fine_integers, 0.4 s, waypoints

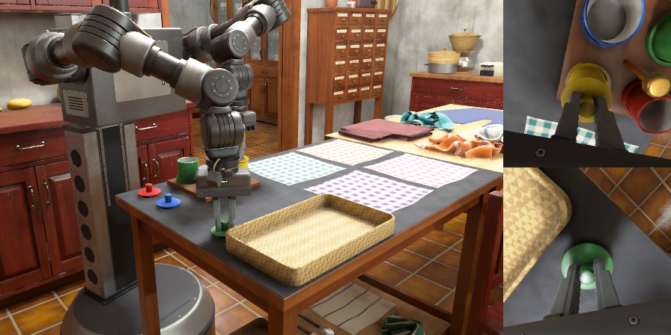R 631 -224 23, 0 0 -100, -75 -67 0, 17. L 467 28 96, 0 0 -100, -98 17 0, 17. Base. Camera 1182 -866 418, -57 76 -30, 80 59 -1
63065,-22386,2263,-28661,12815,26,1741,46651,2816,9607,-20193,24041,-14,1741,0,0,0

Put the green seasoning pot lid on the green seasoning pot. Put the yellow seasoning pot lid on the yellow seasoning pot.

63049,-22374,2233,-28655,12819,31,18,46667,2817,9281,-20190,24046,-12,0,21,0,1
